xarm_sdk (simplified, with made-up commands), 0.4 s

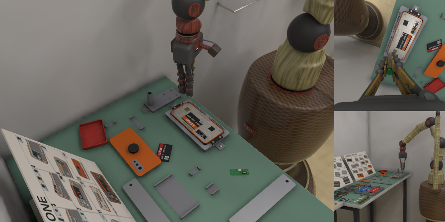R 450 -69 941, -1 0 -100, 87 50 0, 10. Base. Camera 843 512 1567, -33 -61 -72, -86 51 -4
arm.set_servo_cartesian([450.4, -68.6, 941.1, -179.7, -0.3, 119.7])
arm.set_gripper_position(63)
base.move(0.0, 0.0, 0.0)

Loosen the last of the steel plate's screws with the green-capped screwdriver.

arm.set_servo_cartesian([450.9, -68.1, 938.7, -180.1, -0.6, 173.9])
arm.set_gripper_position(0)
base.move(0.1, -0.2, 0.0)
